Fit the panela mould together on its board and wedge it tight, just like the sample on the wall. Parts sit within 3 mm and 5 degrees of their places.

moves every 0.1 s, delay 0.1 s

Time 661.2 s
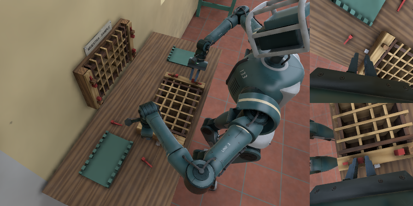C554 R564740465482588456407499536019e631669533 L497719360499600500514500599018e537661297

R501497501
R502493503
R503488505
R503486506
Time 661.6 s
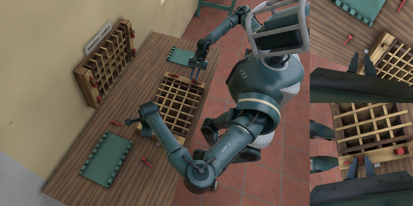C554 R564738466482588457407499536018e632669533 L497719360499600500514500599018e537661297

R502490504
hold
hold
hold
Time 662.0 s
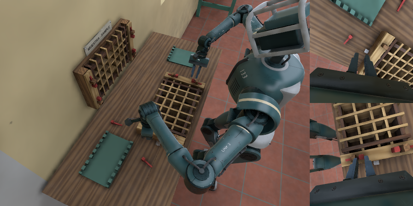C554 R565735467483588457407499536019e635667533 L497719360499600500514500599018e537661297

R499497513504500499500 L488504511501501504522
R498492527507500497500 L474509524501503509500
R497488543511500495500 L460513536502505513500
R498485552514500494500e504487501 L451515543503506516500
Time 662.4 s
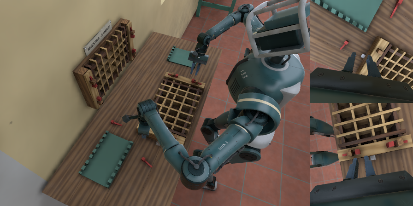C554 R564733474485592463407499536019e636666533 L490722367491600501516500599037e534662300

R498483557515500494500e503486500 L447516547504506518500
R497482558515500493500 L447517547504506519500
R498483558516500493500 L448520546504506518500
R498483555515499494500 L450525543504505516500
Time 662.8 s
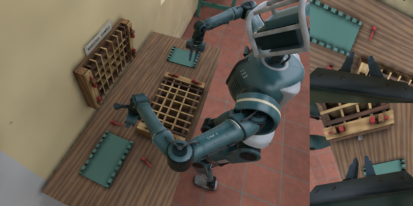C554 R563726498493598484407500536019e637661533 L468728386468594508525500597040e524665315

R498485546513500495500 L456532534503504512500
R498489534510500496500 L464536524502503508500
R499494518 L472537514
R499498506502500499500 L479533508501500502500
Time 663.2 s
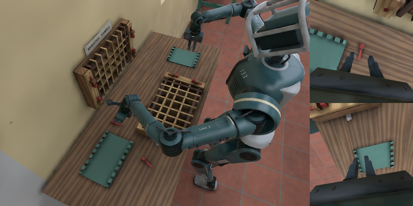C554 R562720515500600500407500536019e636659533 L451742399456589513530500595040e519673331

R500500501 L488521503
hold
hold
hold
